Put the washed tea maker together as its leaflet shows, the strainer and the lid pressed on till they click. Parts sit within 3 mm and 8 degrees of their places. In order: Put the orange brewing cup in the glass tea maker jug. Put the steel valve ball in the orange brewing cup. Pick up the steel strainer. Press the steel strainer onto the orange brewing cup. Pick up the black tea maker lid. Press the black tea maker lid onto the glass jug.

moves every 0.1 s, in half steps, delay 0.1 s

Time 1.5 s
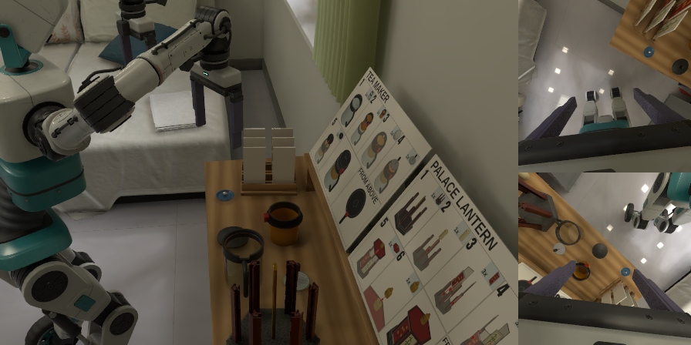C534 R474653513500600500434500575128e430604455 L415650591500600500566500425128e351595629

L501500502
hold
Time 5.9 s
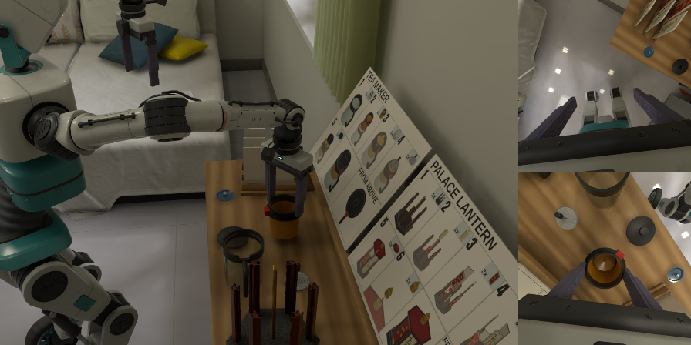C534 R515705514500600500424500564083e454621475 L415650591500600500566500425128e351595629

R497448495500462500500
R494448491500462500500
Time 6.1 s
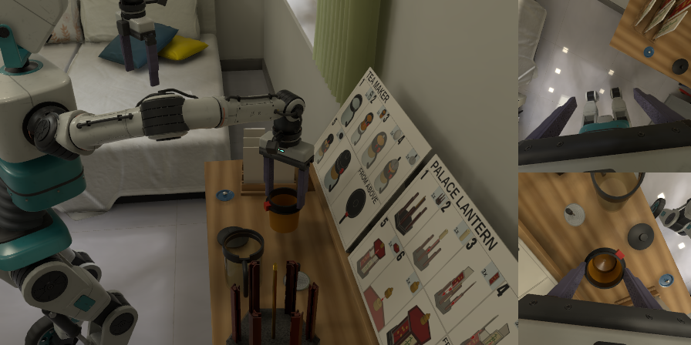C534 R515698513500600500413500549083e452619473 L415650591500600500566500425128e351595629

R493450487500464500500
R490452484498464501500
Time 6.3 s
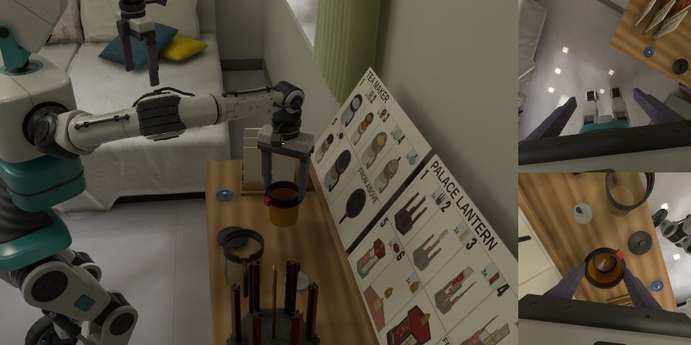C534 R514692512501600501407500536083e451618471 L415650591500600500566500425128e351595629

R487454481498464501500
R484458477500462500500e484490479
